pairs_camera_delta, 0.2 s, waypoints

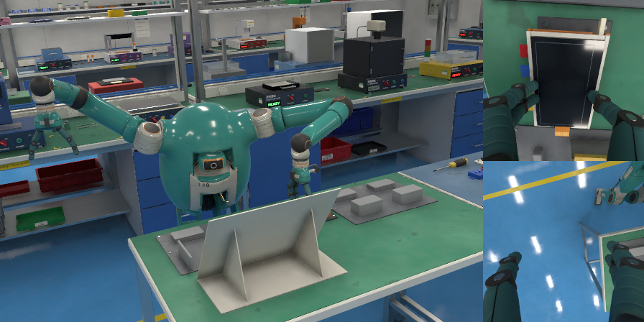R -653 -28 1708, 6 95 32, 96 -14 24, 126, tips 0 -75 146, 12 74 147, -12 74 147. L 224 155 1848, 5 94 34, 43 29 -86, 75, tips 0 46 146, 12 -46 147, -12 -46 147. Base. Camera 824, -5 -94 -33

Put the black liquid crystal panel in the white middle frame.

R: position x=+0 y=+0 z=+0 index index_x=+0 index_y=+0 index_z=+0 middle middle_x=+0 middle_y=+0 middle_z=+0 | L: position x=+0 y=+2 z=+1 grip=-15 thumb thumb_x=+0 thumb_y=-7 thumb_z=+0 index index_x=+0 index_y=+5 index_z=+0 middle middle_x=+0 middle_y=+6 middle_z=+0 | base forward=+0 left=+0 turn_left=+0.0
